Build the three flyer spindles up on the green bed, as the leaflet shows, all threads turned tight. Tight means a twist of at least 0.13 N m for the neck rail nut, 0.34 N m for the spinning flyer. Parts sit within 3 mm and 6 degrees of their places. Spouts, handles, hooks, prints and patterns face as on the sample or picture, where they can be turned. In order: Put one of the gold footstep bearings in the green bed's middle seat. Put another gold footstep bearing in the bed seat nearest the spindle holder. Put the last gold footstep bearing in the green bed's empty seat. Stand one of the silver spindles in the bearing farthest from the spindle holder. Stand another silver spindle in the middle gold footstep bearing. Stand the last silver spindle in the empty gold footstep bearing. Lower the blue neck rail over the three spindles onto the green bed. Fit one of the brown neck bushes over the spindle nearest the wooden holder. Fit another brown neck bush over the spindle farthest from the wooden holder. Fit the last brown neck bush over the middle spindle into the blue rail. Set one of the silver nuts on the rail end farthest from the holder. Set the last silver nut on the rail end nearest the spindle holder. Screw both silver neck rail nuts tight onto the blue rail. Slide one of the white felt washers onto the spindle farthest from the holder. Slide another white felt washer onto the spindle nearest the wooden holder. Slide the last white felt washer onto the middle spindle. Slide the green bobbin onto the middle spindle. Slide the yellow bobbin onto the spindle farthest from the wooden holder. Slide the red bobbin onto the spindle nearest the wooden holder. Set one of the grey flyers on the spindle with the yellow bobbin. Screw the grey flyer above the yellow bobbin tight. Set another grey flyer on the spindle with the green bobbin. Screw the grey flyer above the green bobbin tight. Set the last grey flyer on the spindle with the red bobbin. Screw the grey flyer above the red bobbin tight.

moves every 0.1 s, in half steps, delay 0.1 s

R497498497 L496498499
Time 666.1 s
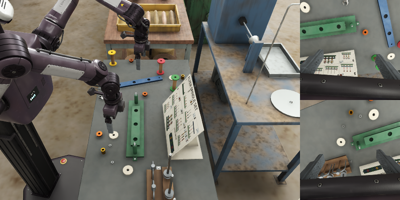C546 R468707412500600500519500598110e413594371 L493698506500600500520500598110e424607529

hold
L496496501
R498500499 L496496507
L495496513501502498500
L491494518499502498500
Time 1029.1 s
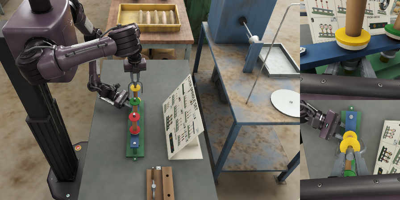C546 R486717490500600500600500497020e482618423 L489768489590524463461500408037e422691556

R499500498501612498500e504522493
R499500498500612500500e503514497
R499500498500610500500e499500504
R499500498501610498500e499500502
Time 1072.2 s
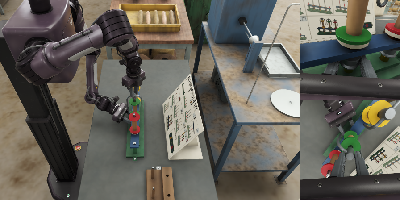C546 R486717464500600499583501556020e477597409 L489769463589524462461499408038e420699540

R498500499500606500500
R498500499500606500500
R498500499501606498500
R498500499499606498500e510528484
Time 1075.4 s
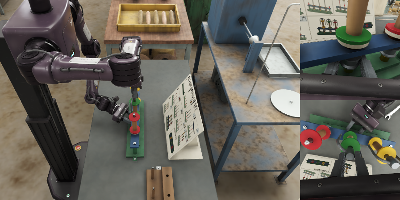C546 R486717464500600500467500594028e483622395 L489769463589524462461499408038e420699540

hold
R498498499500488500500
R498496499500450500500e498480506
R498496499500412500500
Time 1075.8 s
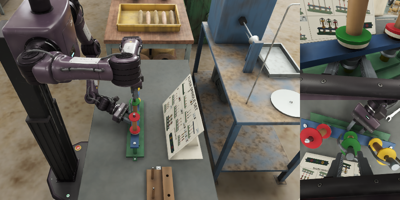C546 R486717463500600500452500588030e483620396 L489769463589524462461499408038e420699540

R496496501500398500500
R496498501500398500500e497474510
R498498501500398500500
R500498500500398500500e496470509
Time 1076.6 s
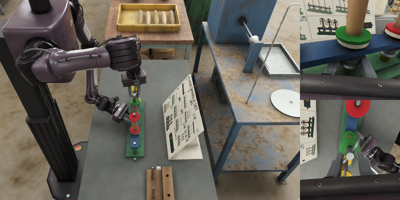C546 R486717464500600500411500454030e482608401 L489769463589524462461499408038e420699540

R498498499500400500500e492470514
R496500499500398500500
R498500499502398501500
R498498499500398500500e489470520
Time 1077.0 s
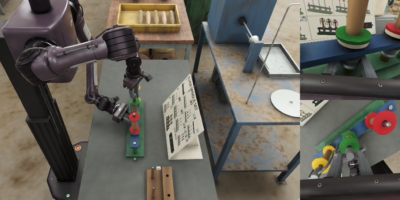C546 R486717464499600500469500405030e480602404 L489769463589524462461499408038e420699540

R498498499501398498500
R496498501500400500500
R498498501500400500500e487472526
R498498499500398500500
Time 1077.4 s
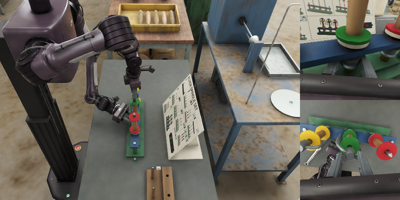C546 R486717464500600500543500410030e477596410 L489769463589524462461499408038e420699540

R498500499500398500500e493488511
R498500499502398501500e499500502
R498498499502398501500e500500500
R498498499500400500500e502504499
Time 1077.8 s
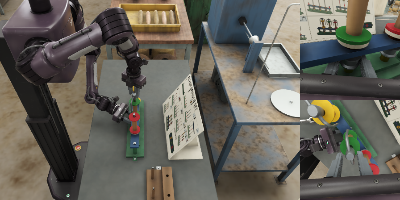C546 R486717464499600500594501466030e476594411 L489769463589524462461499408038e420699540

R496498499500400500500e499502504
R498498499500398500500e499500502
R498498499501398498500e499498504
R498500501500398500500e502502501
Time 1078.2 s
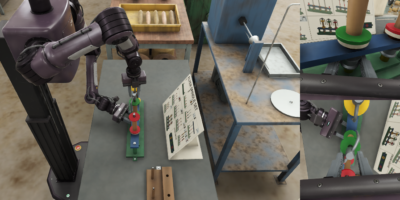C546 R486717464500600499595501532030e476594412 L489769463589524462461499408038e420699540

R498502499500396500500e501502502
R498502499500402500500e502504499
R498500499500442500500
R496500501500482500500
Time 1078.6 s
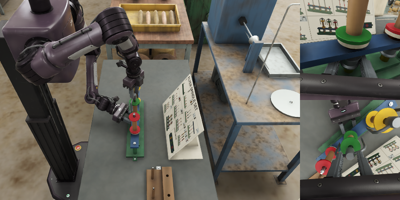C546 R486717464500600499548501587030e476594412 L489769463589524462461499408038e420699540

hold
R498498499500500500470
hold
hold
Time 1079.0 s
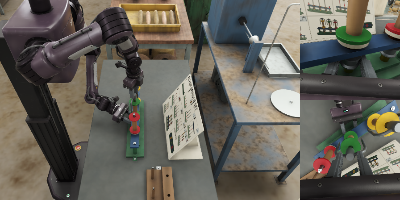C546 R486717463500600499547501588024e476594412 L489769463589524462461499408038e420699540

hold
hold
hold
R498498501500510500500
R498498501500550500500
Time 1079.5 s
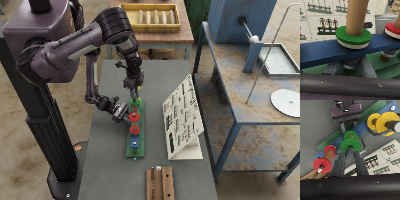C546 R486717463500600499548501588020e476594412 L489769463589524462461499408038e420699540

R498498499500592500500
R498500499501608498500
R498500499501610498500
R498500499500610500500
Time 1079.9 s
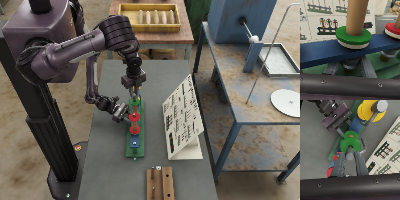C546 R486717464500600499592501539020e479601406 L489769463589524462461499408038e420699540

R498500499500610500500
R498500499501610498500e509528482
R498500499501610498500
R498500499499610498500
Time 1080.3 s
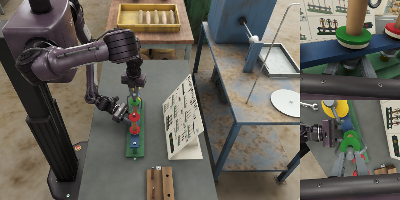C546 R486717464499600500591501458020e481607401 L489769463589524462461499408038e420699540

R498500499498610499500
R498500499498608499500
R498500499498608499500e505524489
R498500499498610499500
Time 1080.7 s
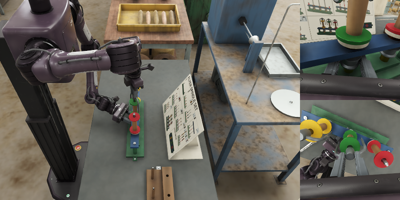C546 R486717464499600501530501405020e483614397 L489769463589524462461499408038e420699540

R498500499498610499500
R498500499496610499500
R498500499498610501500e502516501
R496500499498610501500e500498506
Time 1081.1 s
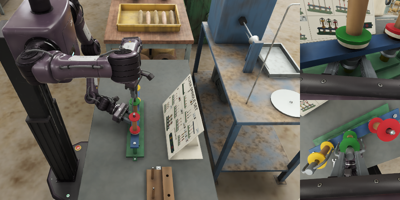C546 R486718464500600501449501414020e483620395 L489769463589524462461499408038e420699540

R496500499498610501500
R496500499498610501500e501500504
R498500499499610502500e500500506
R496500499499610502500e499496502
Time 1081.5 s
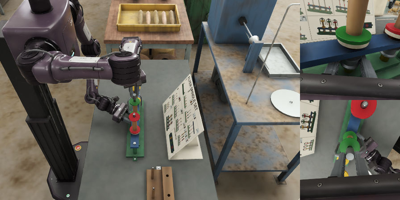C546 R486718464500600501402501480020e483620396 L489769463589525462461499408038e420699540

R496500499500610500500e500500500
R496500499498610499500e501504502
R498500499499610502500e500502506
R498500499500610500500
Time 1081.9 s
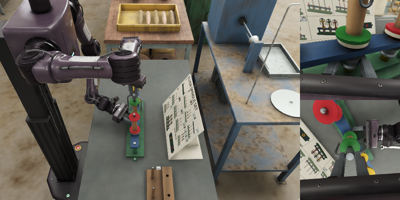C546 R486718464501600500414500550020e483620396 L489769463589524462461499408038e420699540

R498500499500600500500e501518496
R498500499500560500500
R498500499498520499500
hold
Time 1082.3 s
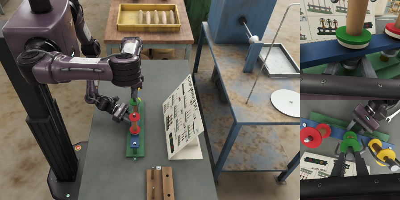C546 R486718464500600500464500593020e484622395 L489769463589524462461499408038e420699540

hold
R498500499498500499510
hold
hold
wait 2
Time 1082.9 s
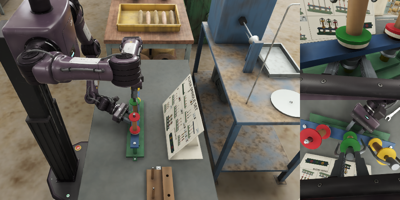C546 R486718464500600500465500594030e484622396 L489769463589524462461499408038e420699540

R498498499
R498498499500490500500
R498496499500450500500
R498496499501412498500
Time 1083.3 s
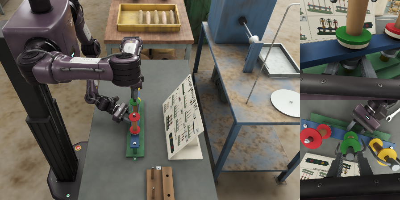C546 R486718463500600500457500590030e484621396 L489769463589524462461499408038e420699540

R498496501501398498500e497472510
R496498501500398500500
R498498501500398500500e497472512
R498498499500398500500
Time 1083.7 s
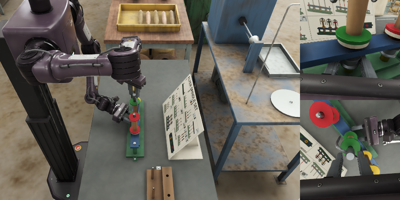C546 R486717464501600500411501545030e483617397 L489769463589524462461499408038e420699540

R498498499500398500500
R496498501500400500500e495472513
R498498499500398500500
R498498499500398500500
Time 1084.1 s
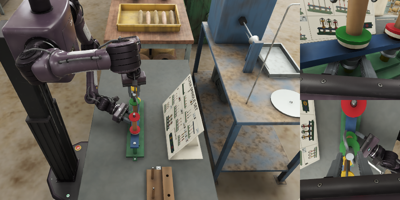C546 R486717464500600500408500461030e482609400 L489769463589524462461499408038e420699540

R498500499500398500500e494474517
R498500501500400500500
R498498501500400500500e491470518
R496498499502398501500
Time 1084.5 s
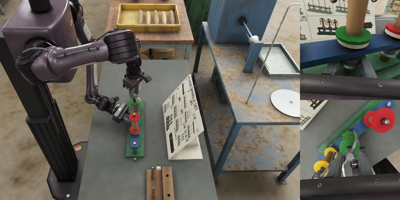C546 R486717464500600500461500408030e480603404 L489769463589524462461499408038e420699540

R498498499502398501500e489472520
R498498499500398500500
R498498499501398498500
R496498499501398498500e485472525
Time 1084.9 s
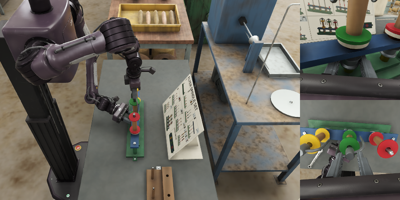C546 R486717464499600500537500407030e478597409 L489769463589524462461499408038e420699540

R498498499500400500500e492484516
R498498499500400500500e496494507
R498500499500400500500e502506501
R498500499500398500500
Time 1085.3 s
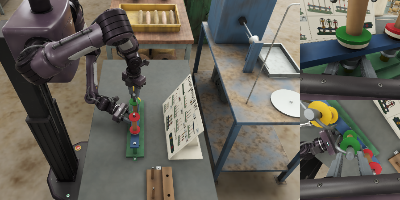C546 R486717463500600500591500458030e476595411 L489769463589524462461499408038e420699540

R498498499500398500500e499498504
R496498499500398500500e500500500
R496500501502398501500e500502500
R498500499500398500500e502504499
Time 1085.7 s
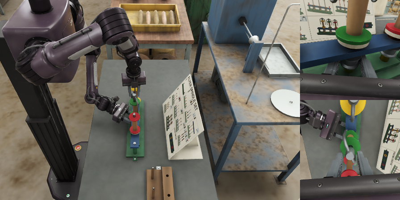C546 R486717463500600499594500534030e476594412 L489769463589524462461499408038e420699540

R498500499500396500500e501502502
R498500499500404500500e504508499
R498500499500442500500
hold
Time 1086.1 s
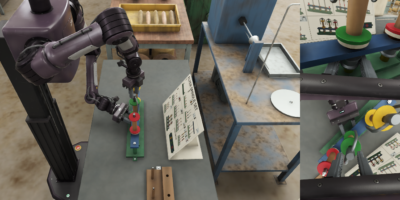C546 R486718463500600499553501585030e476594411 L489769463589524462461499408038e420699540

R498500499500498500500
R498500501500500500470
hold
R498498499
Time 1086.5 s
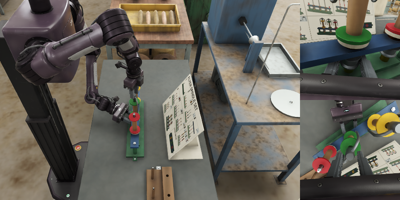C546 R486718464500600500546500589030e476595412 L489769463589524462461499408038e420699540

hold
R498498499
hold
R498498499501510498500
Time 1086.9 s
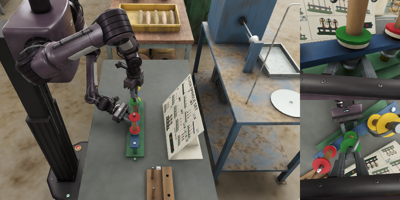C546 R486718464500600500546501589020e476595411 L489769463589525462461499408038e420699540

R498498499501548498500
R498498499500584500500
R498498499500600500500
R498498499500602500500
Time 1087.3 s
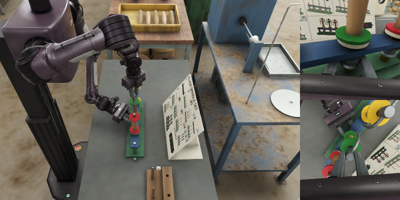C546 R486718464500600500585501553020e479599408 L489769463589524462461499408038e420699540

R498498499500602500500
R498498499500602500500
R498498499500602500500
R498498499498604499500
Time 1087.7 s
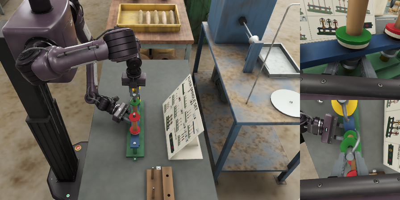C546 R486718464499600500598501479020e481606402 L489769463589524462461499408038e420699540

R498498499498604499500e506526491
R498498499499602498500
R498498499499602498500
R498498499499602498500
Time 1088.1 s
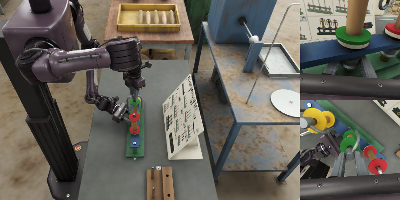C546 R486718464499600500554501416020e483613399 L489769463589524462461499408038e420699540

R498500499498602499500
R498500499498604499500e503526495
R496498499498604499500
R496498499498602499500
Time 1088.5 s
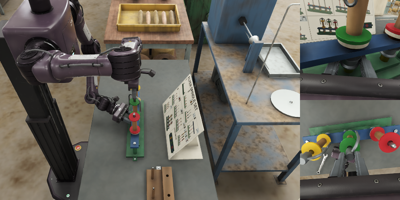C546 R486718464500600501480501402020e483619396 L489769463589524462461499408038e420699540

R496500499498602499500e502516501
R498500499498602501500e501496504
R496498499499602502500
R496498499499602502500e499496502
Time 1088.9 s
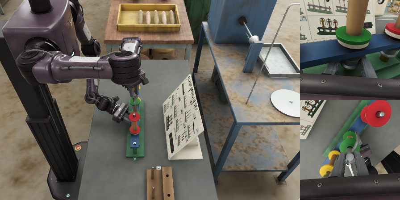C546 R486718464500600501417501444020e483621395 L489769463589524462461499408038e420699540

R496500499499602502500e500496508
R498500499498602501500e501494504
R496500499498604499500e501500504
R498500499500604500500e500500500
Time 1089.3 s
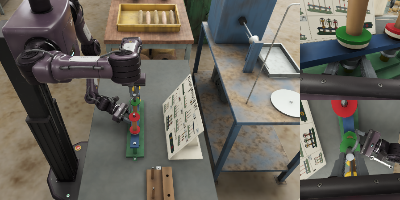C546 R486718464500600500402500519020e483620396 L489769463589524462461499408038e420699540

R498500499500602500500e500496500
R498500499500602500500
R498500499498602499500e502520501
R498500499498594499500
